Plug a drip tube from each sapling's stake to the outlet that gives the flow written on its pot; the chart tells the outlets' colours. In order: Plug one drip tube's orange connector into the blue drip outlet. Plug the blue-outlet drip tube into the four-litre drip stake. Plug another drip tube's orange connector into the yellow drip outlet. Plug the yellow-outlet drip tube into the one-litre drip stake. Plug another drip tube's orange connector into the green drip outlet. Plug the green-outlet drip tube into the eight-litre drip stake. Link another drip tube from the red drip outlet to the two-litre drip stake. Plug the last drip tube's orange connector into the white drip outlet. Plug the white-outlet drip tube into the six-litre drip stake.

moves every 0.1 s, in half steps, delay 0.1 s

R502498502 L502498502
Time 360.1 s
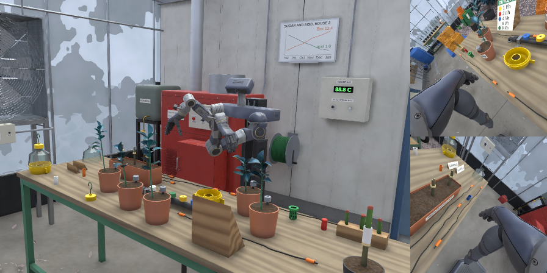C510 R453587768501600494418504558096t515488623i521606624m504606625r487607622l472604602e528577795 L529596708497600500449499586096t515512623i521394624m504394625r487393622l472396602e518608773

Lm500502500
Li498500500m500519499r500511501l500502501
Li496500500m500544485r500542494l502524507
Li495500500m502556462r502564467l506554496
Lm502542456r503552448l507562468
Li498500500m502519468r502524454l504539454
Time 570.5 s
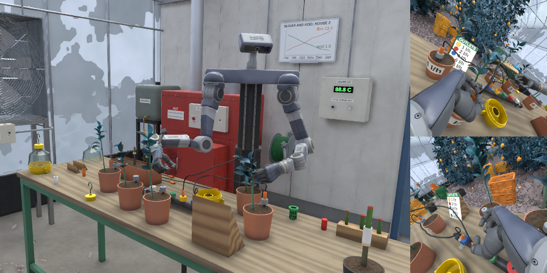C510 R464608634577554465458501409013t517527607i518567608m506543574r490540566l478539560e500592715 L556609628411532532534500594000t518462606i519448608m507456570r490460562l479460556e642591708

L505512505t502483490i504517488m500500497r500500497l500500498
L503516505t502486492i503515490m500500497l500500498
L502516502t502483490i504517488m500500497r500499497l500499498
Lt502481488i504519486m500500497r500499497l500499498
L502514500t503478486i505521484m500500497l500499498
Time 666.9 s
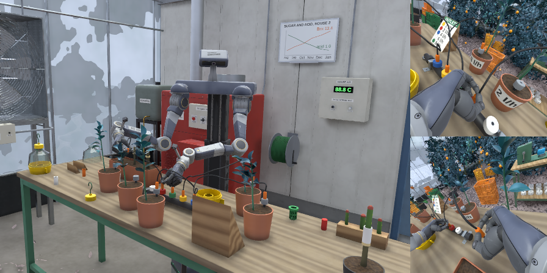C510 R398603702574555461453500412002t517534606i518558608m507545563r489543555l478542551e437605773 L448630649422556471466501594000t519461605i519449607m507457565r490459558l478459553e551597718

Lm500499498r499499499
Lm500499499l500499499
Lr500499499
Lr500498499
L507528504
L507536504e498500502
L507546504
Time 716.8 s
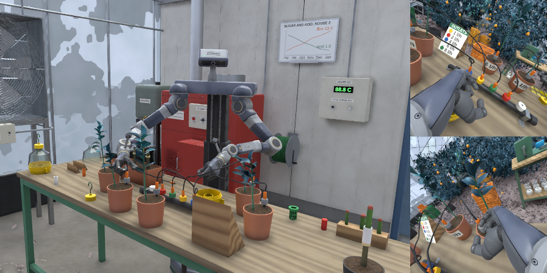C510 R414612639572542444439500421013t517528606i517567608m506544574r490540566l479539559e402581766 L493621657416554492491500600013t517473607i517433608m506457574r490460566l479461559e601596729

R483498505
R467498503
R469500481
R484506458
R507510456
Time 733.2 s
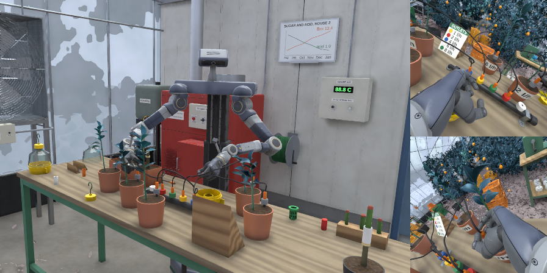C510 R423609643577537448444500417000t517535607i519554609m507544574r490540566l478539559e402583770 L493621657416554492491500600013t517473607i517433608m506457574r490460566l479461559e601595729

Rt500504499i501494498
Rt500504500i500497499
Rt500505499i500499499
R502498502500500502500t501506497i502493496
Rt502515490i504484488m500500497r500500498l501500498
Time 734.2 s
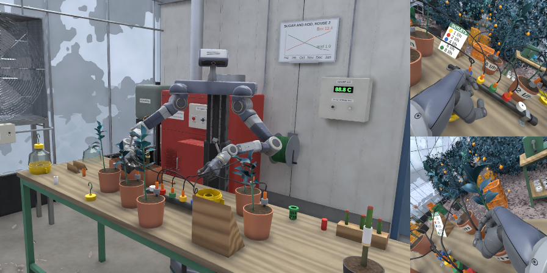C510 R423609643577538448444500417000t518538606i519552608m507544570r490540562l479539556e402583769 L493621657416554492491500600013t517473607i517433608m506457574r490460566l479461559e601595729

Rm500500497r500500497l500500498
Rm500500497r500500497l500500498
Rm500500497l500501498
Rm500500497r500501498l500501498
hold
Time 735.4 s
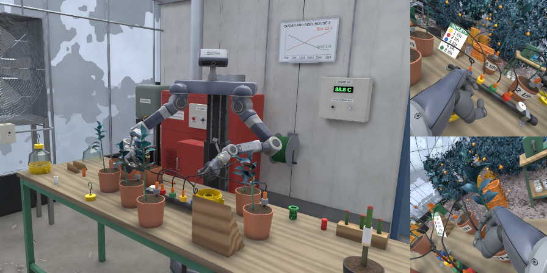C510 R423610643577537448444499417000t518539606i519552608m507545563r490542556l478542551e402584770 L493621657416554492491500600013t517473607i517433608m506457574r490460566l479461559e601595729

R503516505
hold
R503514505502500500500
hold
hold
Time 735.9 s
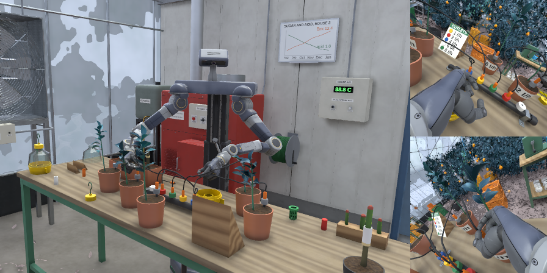C510 R423610644577537448444499417000t518539606i519552608m507545563r490543556l478542551e403584770 L493621657416554492491500600013t517473607i517433608m506457574r490460566l479461559e600595729

R504520503t504524482
R504530503
R505542505t503522485i505477482
R505554505
R507556507t503522485i505477482
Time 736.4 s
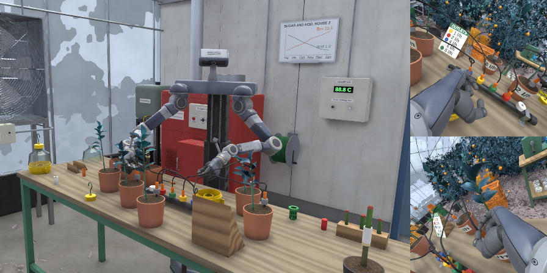C510 R422611643576536447443498418000t518539605i519553607m507545563r490543556l478542551e405586768 L494621658416554492491500600013t517473607i517433608m506457574r490460566l479461559e600595728

R507552507t503523484i505476481
R503530505
R500508502e487488502
R500504500e489490502
Rt504524483
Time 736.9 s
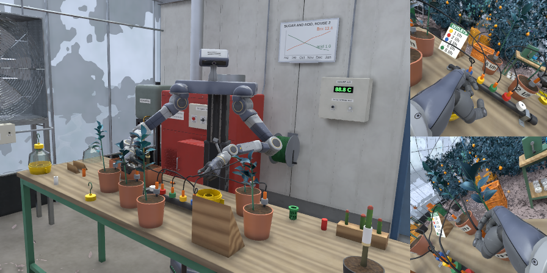C510 R422611643576538448444499417000t518539605i519553608m507545563r490543556l478542551e402584768 L493621657416554492491500600013t517473607i517433608m506457574r490460566l479461559e600596728

Ri506475480
hold
hold
R500504502t504522484i506477481
R495500497t502512492i503488490m500499504r500498502l500499501
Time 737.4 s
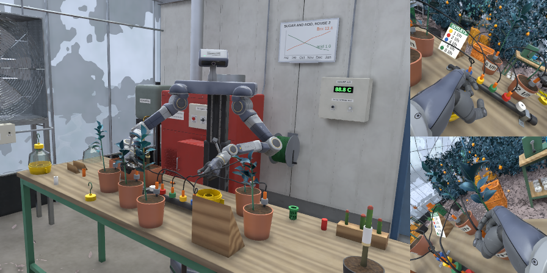C510 R422610643577538448444500417000t518539606i519553608m507545563r490543556l478542551e402584769 L493621658416554492491500600013t517473607i517433608m506457574r490460566l479461559e601596729

Rt500497499i499505498r500498507l501498506
Rt499489501i498514500m499499509l501498505
Rt499487502i498515501m499500505r500499505
R499498504t499488502i498513501r500500502l500500502
R495496505t500496500i499504500m500500502r500500502
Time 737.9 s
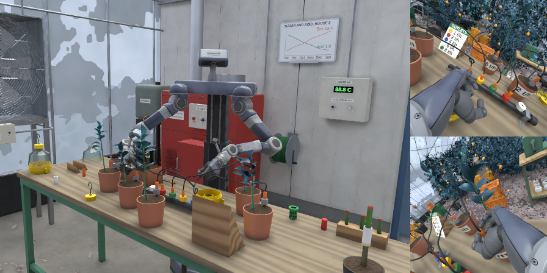C510 R421611642577538448444500417012t517528607i517566608m506543571r490540563l479540556e403584768 L493621657416554492491500600013t517473607i517433608m506457574r490460566l479461559e601596729

R488494510i500499500m500500504r500500502l500500502
R478488516t500502500r500500502l500500502
R476484520t500501500r500500502
R485488515
Rl501499501
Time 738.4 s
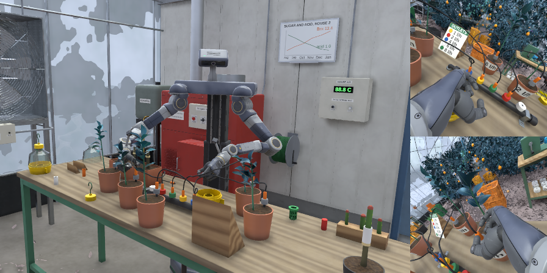C510 R416608645577538448444500417013t517527606i517567608m506543574r490541566l478540559e401583771 L493621657416554492491500600013t517473607i517433608m506457574r490460566l479461559e601596729

hold
hold
hold
hold
R502500502
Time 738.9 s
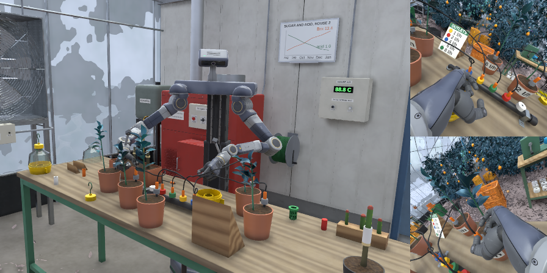C510 R416608645577538448444500417013t517527606i517567608m506543574r490540566l479539560e401583771 L493621657416554492491500600013t517473607i517433608m506457574r490460566l479461559e601596729

hold
hold
R502498500
hold
R501496504
R494486517503500507500
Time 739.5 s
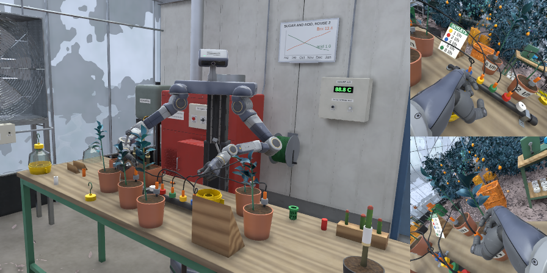C510 R416608645577538448444500417013t517527606i517567608m506543574r490540566l479539560e401583771 L493621657416554492491500600013t517473607i517433608m506457574r490460566l479461559e601596729

R487476532506498511500
R484468550507498516500e456444538
R485466564510498520500
R484466580511498525500
R484468591513496525500
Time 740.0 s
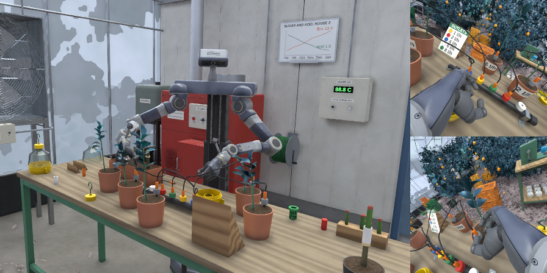C510 R412602658571552452445498416013t517527606i517567608m506543574r490540566l479539560e389566784 L493621657416554492491500600013t517473607i517433608m506457574r490460566l479461559e601596729

R483472594513496527500e470404567
R481476594513496527500e481402565
R479482596515496527500e493412564
R473486593514496529500e501424564
R468490589514494529500e510432563
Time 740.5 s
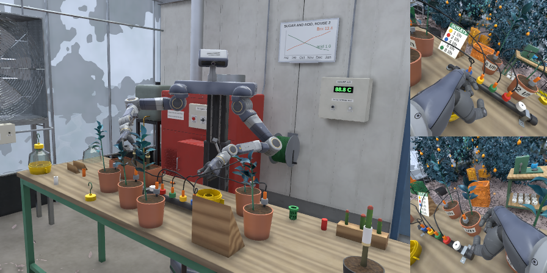C510 R406596684555574462448495415013t517527606i517567608m506543574r490540566l479539560e385540804 L493621657416554492491500600013t517473607i517433608m506457574r490460566l479461559e601595728

R460494586516494530500e514444560
R453500580516496532500
R448506573516496532500
R442512566516496532500
R433516558516496532500e513472519
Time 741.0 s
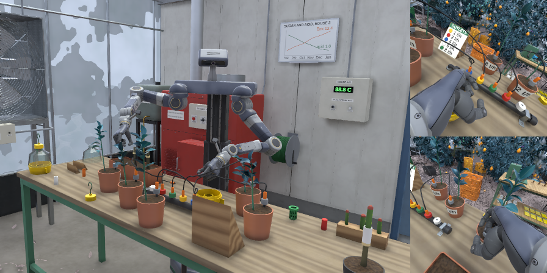C510 R392597707532592476453493412013t517527606i517567608m506543574r490540566l479539560e390528818 L493621657416554492491500600013t517473607i517433608m506457574r490460566l479461559e601595728

R427522547516496532500e507478507
R421526537514496531500e502488498
R416528530514496529500e498494491
R414528521515498527500e492500480
R414530511513498527500e488504469
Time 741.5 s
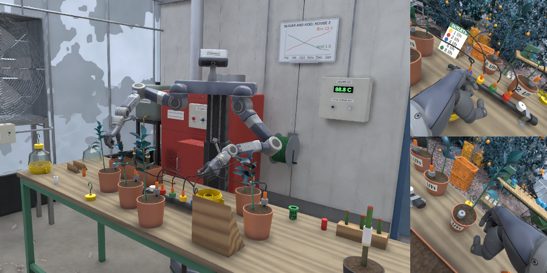C510 R369605719505600491458494409013t517527606i517567608m506543574r490540566l479539560e390525817 L493621657416554492491500600013t517473607i517433608m506457574r490460566l479461559e601595728

R413532505511498527500
R420528500510498522500
R431524498510498520500
R445518499507498516500
R460512498504498513500e493510476
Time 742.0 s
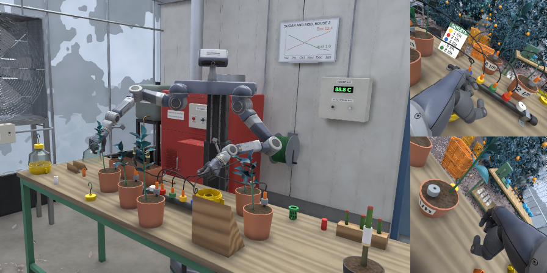C510 R346613720484599502462495408013t517527606i517567608m506543574r490540566l479539560e387530810 L493621657417555492491500600013t517473607i517433608m506457574r490460566l479461559e601595728

R480504498503500507500
hold
hold
hold
R502498502 B499500499
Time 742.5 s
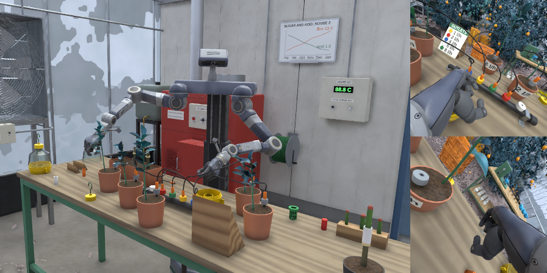C510 R342614719480598504462496408013t517527606i517567608m506543574r490540566l479539560e386530808 L493621657417555492491500600013t517473607i517433608m506457574r490460566l479461559e601595729

B496499491
B490498476
B483496459
B477495446
B473495438
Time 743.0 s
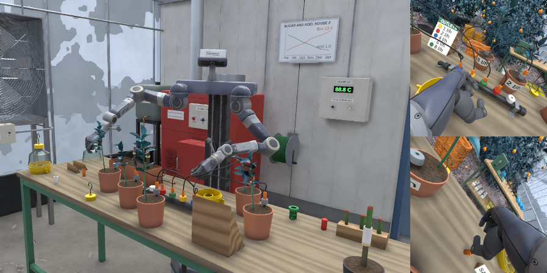C510 R336614746480598506452496413013t517527606i517567608m506543574r490541566l479539560e390530830 L479621667416554502502500600013t517473607i517433608m506457574r490460566l479461559e594595726

B471495435
B473495438
B477496446
B482497458
B489498473
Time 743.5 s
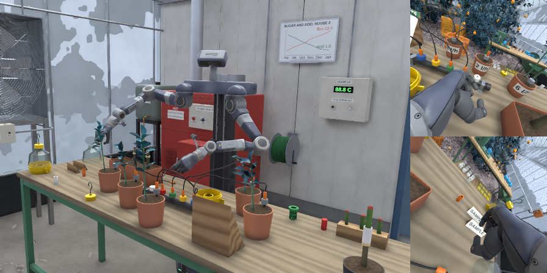C510 R334614801482598509434495425013t517527606i517567608m506543574r490540566l479539560e404530869 L456621693419555520524500597013t517473607i517433608m506457574r490460566l479461559e581595724

B496499489
hold
hold
hold
hold
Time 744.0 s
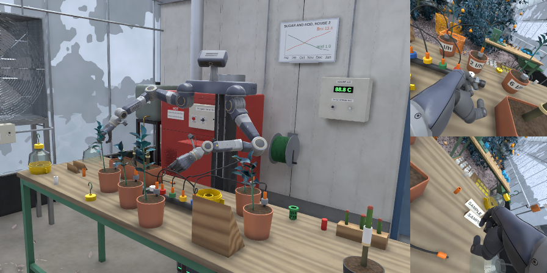C510 R334614804483598510432496426013t517527606i517567608m506543574r490541566l479539560e406530872 L454621694419555522526500597013t517473607i517433608m506457574r490460566l479461559e580595724

hold
hold
hold
hold
hold
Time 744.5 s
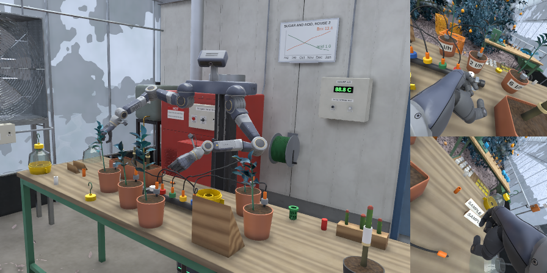C510 R334614805482598510432495426013t517527606i517567608m506543574r490541566l479539560e406530872 L454621694419555522526500597013t517473607i517433608m506457574r490460566l479461559e580595724

R503504505502500502500 L502502509497502493500
R506508511503500505500 L503506517495504487500
R505514515505500505500 L504510521489506482500
R505518515507498506500 L503512523488506477500
R507522514507498507500 L501514527487506473500
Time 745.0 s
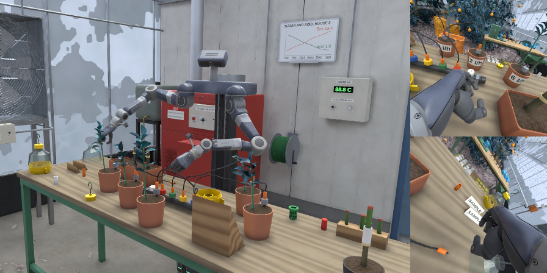C510 R334617808479597514433496426013t517527606i517567608m506543574r490540566l479539560e406530872 L455624699428566520530503596013t517473607i517433608m506457574r490460566l479461559e578594721

R509524514509498508500 L500514529486508471500
R509524516509500508500 L502514529484510468500e467482461
R509524514508500510500 L503514527484510468500e462480458
R510524512508498510500 L501514527484508468500e455484462
R510522512509498508500 L501514527484508468500
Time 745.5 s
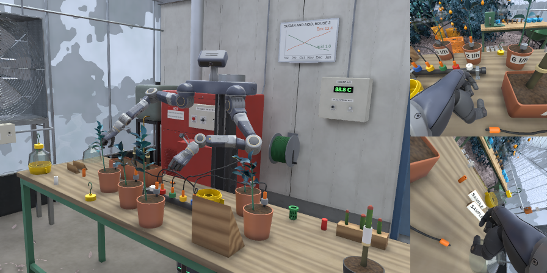C510 R336625811471593521434497425013t517527606i517567608m506543574r490541566l479539560e407537875 L455629706452587514539507592013t517473607i517433608m506457574r490460566l479461559e569590712

R512522511509498508500 L501514527484508466500
R513524509508500510500 L501514527484508466500
R513524509510500510500 L501514527484510468500
R513524509511498508500 L501516527484510468500e435484481
R513522507509498508500 L501516527484508468500e430484484
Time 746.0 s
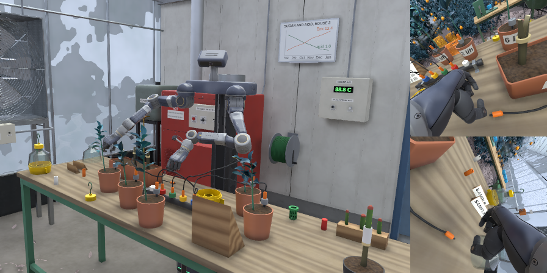C510 R338631814464589529435498424013t517527606i517567608m506543574r490541566l479539560e410548878 L456634713483598502549507587013t517473607i517433608m506457574r490460566l479461559e552587705

R513522507508498510500 L501516525484508468500e428488492
R513524507508498510500 L501518525486508469500e429490498
R513524507509500508500 L500520522486508469500
R513524505509500508500 L500520520486508469500
R512522502509498508500 L500520518486508471500
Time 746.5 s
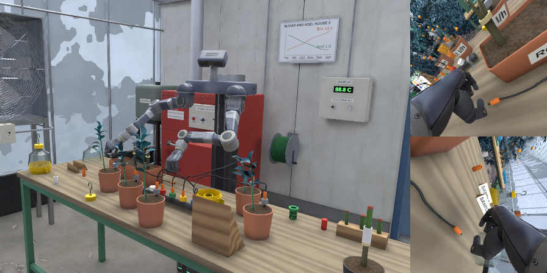C510 R341638816457583535436499423013t517527606i517567608m506543574r490541566l479539560e414559879 L457639718513598487557503582013t517473607i517433608m506457574r490460566l479461559e533584705

R508520502507498507500e504526493 L501520515487508475500
R506516501505500505500e502520492 L502516509490506480500
R506512499503500505500e501516494 L501512504493504484500
R504508501504500503500e501514494 L502510502496502491500
R504504501e499506496 L502506500497502495500
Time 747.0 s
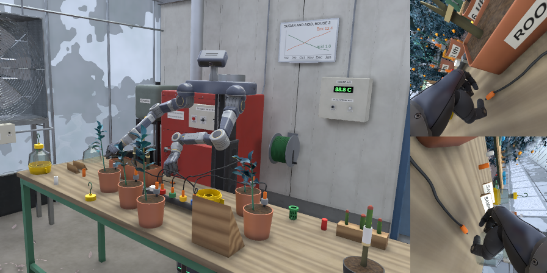C510 R341643816453579539437500423013t517527606i517567608m506543574r490541566l479539560e415564878 L457643720529593477561500579013t517473607i517433608m506457574r490460566l479461559e523584708

Re498500498
hold
hold
R504516499t500501500 L504518501500504500500
R504536499t501504499i501496499m500500499r500500499l500500499 L504536501500506500500t500496499i500504499m500500499r500500499l500500499
R504544499500498502500t500502500i500498500m501500500r500499500l500501500 L502544500t500499500i500501500m500500501r500500499l500500501
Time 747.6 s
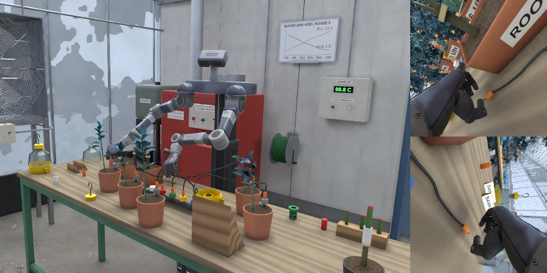C510 R342646816453579539437500422013t517527606i517567608m506543574r490540566l479539560e416567877 L457646720529593476563500577013t517473607i517433608m506457574r490460566l479461559e524585709

R502540500t501505498i501495498m500500499r500500499l500500499 L502542502502502502500t500494498i501505498m500500499l500500499e500510508
R502528500t500499500i499500500m500500501r500500501l500500501 L502530502t500501500i500500501m500500501r500500501l500500501
R502516500t500499501 L504516501t500501500
Ri500502501 L504506501500500500500t500502501
Ri500501501 Li500499500
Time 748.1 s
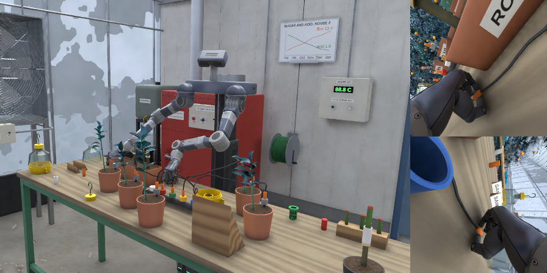C510 R342654816452579539437500422009t517530606i518564607m506543574r490540566l479539560e418573875 L457654720528593476564500577010t517471606i518436607m506457574r490460566l479461560e524587711

hold
hold
Rt500504500i500495500 Lt500495500i500504501
hold
Li500504501
Rt500503500i500495500 Li500505500
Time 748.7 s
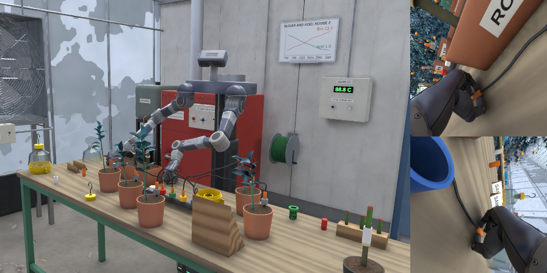C510 R342654816452579538437500422004t517533606i518561607m506543575r490540567l479539560e418573875 L457654720528593476564500577004t517467606i518439608m506457575r490460567l479461560e524587711

R504500501 Lt500499500
Rt500497500i500500501 Lt500503500i500500501
Rt501505496i501493496m500500498r500500498l500500498 Lt501494496i501507496m500500498r500500498l500500498
Rt502514492i503486491m500500497r500500497 Lt502485491i503514491m500500497r500500497l501500497
Rt503521488i504481487m500500497l501500497 Lt503479487i504519487m500500497
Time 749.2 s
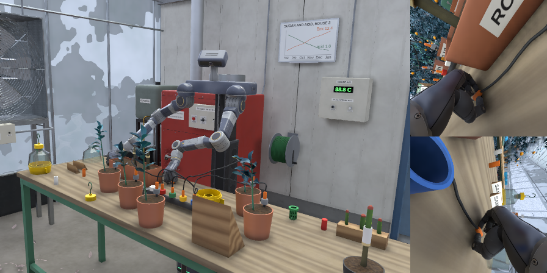C510 R342654816452579538437500422002t517534605i518559607m506543573r490540565l479539559e418573875 L457655720528593476564500577002t518465605i518441607m506457573r490460565l479461558e524587711

Rt503518490i504483489m500500497r500500497l501501497 Lt502482489i504518488m500500497r500500497l501499497
Rt503519488i504481487m500500497r500500497 Lt503481490i504520488m500500497r500500497
Rm500500497r500500497l501500498 Lm500500497l500500498
Rt503521487i505479487m500500497r500500497l500500498 Lm500500497r500500497l500500498
Rm500500497r500500497l500500498 Lt502481489m500500497l500500498
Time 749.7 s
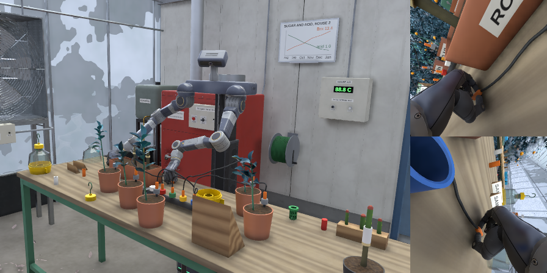C510 R342654816452579538437500422002t518534606i518559607m506543568r490540561l479540555e418573875 L457654720528593476564500577000t518464605i518442607m506457568r490460561l479460555e524587711

hold
R502500500t503524484i505477484m500500497r500501497l500501498 L502500500t503479487i505522484m500500497r500499497l500499498
R502496500i505477482m500500497l500501498 L502496500t503478486m500500497l500499498
R502488500t504524483 L502490500i505522483
R502480500t503523484i505478483m500501498r499501499l500501499e489480502 L502480498t502482489i504519486m500499498r499499498l500499498
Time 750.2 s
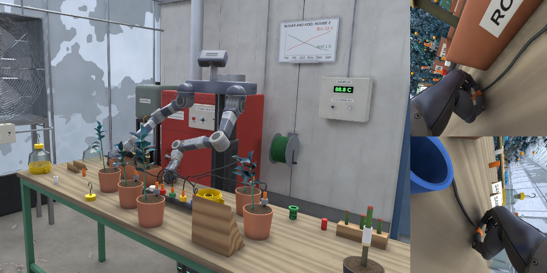C510 R342653816452579538437500422002t518534606i519558608m506543564r490541557l479541552e417572876 L457654721529593476564500577000t518464605i519442607m506457564r490459557l478459552e524586711

R504470501t502519488i503481487m500501498r499501498l500501498 L504470499t501486492i503516489m500499498
R508460500498500498500t501515491i502485490m500501498 L506462501502500502500t501490495i502512492m500499498r500499498l500499498
R511452496495500493500t501511494i502488493m500501498r500501498 L506454499505500507500t501492496i502511493m500499499r500499499l500499499
R515448489489500485500m500501499r500502499 L505448497511500515500r500498499e527484477
R521442478484500478500m500501500r500502500 L501444494518500522500
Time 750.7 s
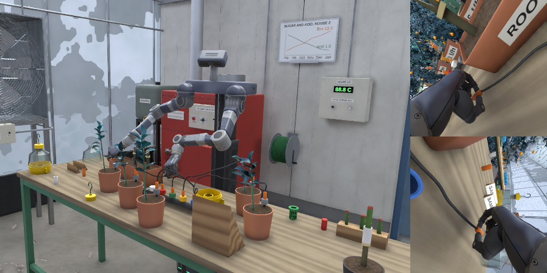C510 R344643815457583535437500422002t517535606i519558608m506545561r490542555l478542550e414561879 L457643720523595480564500577002t518465605i520442607m506455562r490458555l478458550e528584707

R527434467479500473500 L500438488522500525500
R531430457477500471500 L504432480523500527500
R532428451477500471500t502514492i503486491m500500501l500500501e475400481 L508430473523500529500e574486478
R533428446477500471500t502513493e479402473 L509430467523500529500
R535430440477500471500t502514492e484416470 L506432462523500527500
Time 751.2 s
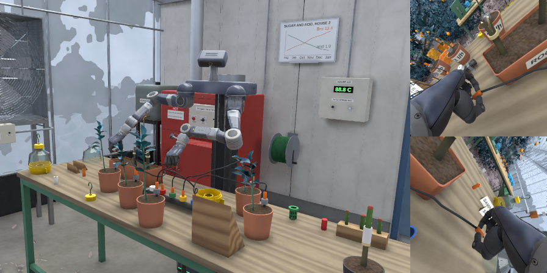C510 R352624802480597516438500422003t518534606i518558608m506546562r490544555l478542551e408536876 L457625715498600501564500577002t518465605i520442607m506455562r490457555l478458550e547580700

R535432436477502471500t502512493i503487492e488440471 L504436458523500527500
R536436432477502471500i503488493e492466480 L502438458523500527500
R539440428477500471500t501511494i502489493 L502440460523500527500
R539442426477500471500 L500442459521500527500
R542446425477500473500i499489493 L496446458521500527500
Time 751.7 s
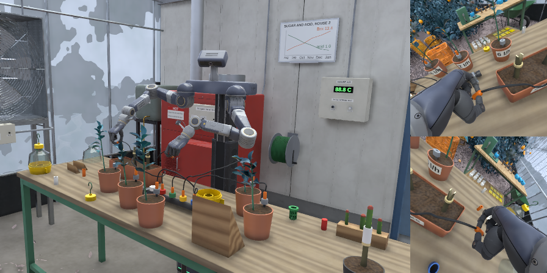C510 R362607782506600495437500422002t517535606i518558608m506546562r490544556l478542551e406528871 L456607704473594523564500577002t518465605i520442607m506455562r490457555l478458550e563579701

R540450422479500473500e484520478 L494452460521500527500
R537456426481500474500e483514474 L493458462521500527500
R536462432482500476500 L490464467518500522500
R530470443484500480500 L491470476514500519500
R523478456487500485500 L491478482513500517500t502491496m500500501r500500501l500501501
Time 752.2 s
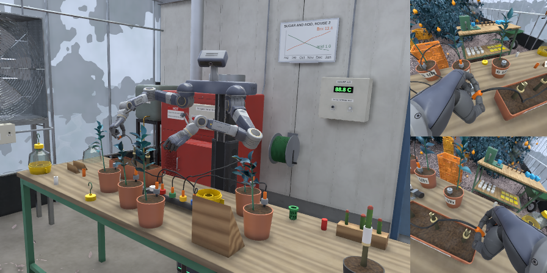C510 R372596761528593478437500422002t517535606i518558608m506546562r490544556l478542551e402533865 L452596695454580539565500576002t517465605i520442607m506455562r490457555l478458550e568580703

R516484473492500490500 L496486489508500510500
L501494496503500505500
R504498499498500500500
hold
L502498502
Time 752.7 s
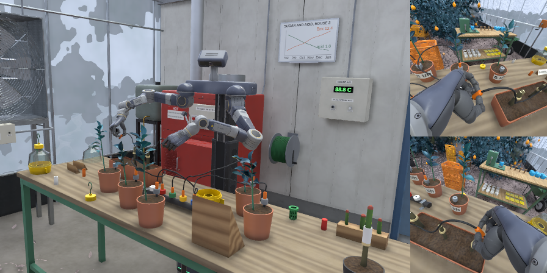C510 R374594757532591474437500422002t517535606i518558608m506546562r490544556l478542551e401535864 L451594694450576542565500576002t518465605i520442607m506455563r490457556l478459551e568581704

hold
hold
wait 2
R502478509 L507480504t503491496
R503458515e506474509 L513460507e505478487
R505438517 L519444508e508466481
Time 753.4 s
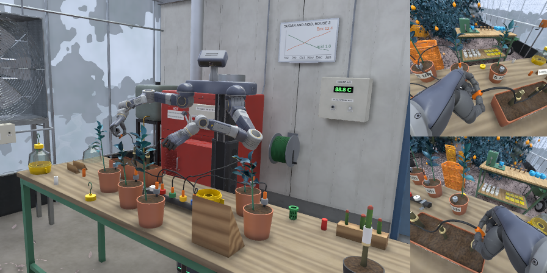C510 R374591758532591474437500422002t517535606i518558608m506546562r490544556l478542551e402533865 L451591694450576542565500576002t518465605i520442607m506455563r490457556l478459551e569579703

R502424519 L521432506500498500500
R499412514498502498500 L522424500502494502500
R496408507495504495500e507472504 L522426494501488504500
R493424496491506492500e503480496 L519448486502480509500
R491446486488506487500e496496491 L514472480502472513500
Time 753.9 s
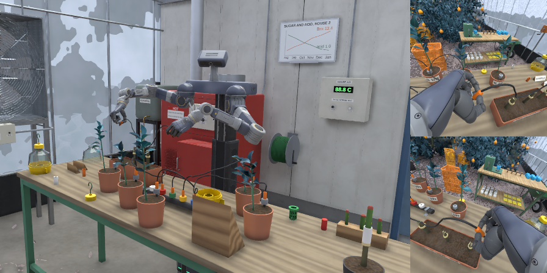C510 R373569761533590471436499424002t517535606i518558608m506546562r490544556l478542551e405524868 L457573694445574538559501581002t519465605i520442607m506455563r490457556l478459551e571572700

R492466478486508487500 L508492479501466515500
R491484476486508487500 L504508478503466515500
R489498473486508487500 L502520478503466515500
R492506470486510487500 L500528478502466513500
R493514466486510487500 L498538477502466513500t502489495i501512492e487554536
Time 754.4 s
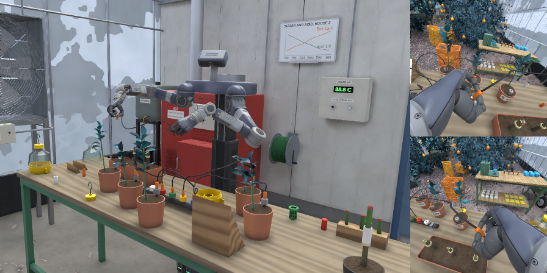C510 R370564754541580457430498429002t518535606i518558608m506546562r490544556l478542551e402529865 L457573686427565520530505595002t519465605i520442607m506455563r490457556l478459551e571583707

R491524465486508487500 L499548475501466515500t501490496i500511493e485560546
R489534461486510487500 L498556471501466515500
R490544457486510489500 L494564468501466515500i502510494
R491554453486508489500e486552467 L490576467502466513500t501489495i503511493e467564571
R491564451486508487500e488556461 L490588469502466513500e465556572
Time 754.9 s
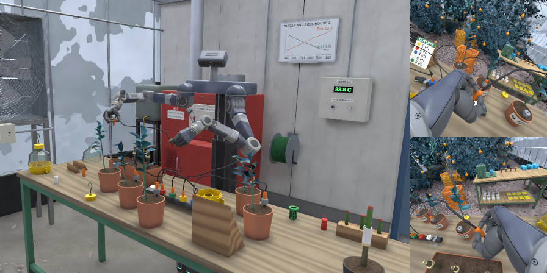C510 R367572742546568444424498435002t518535606i518558608m506546562r490544556l478542551e398541858 L455588677416554496498504600002t520465606i518442607m506455563r490457556l478459551e565600723

R490574449488510489500 L488594469502470513500i501512492e465548571
R492580449489508492500t501510495 L488596469502474511500t502486493i497514490e465538560
R495578454491506492500t502513494i503486491 L491594472500476508500t503484492i495515489e469526545
R496576458493506494500t502515492i504484489 L493588476498480508500t504481490i498518487e474516529
R497566465495504497500 L494574480499486506500t503479488i503520485
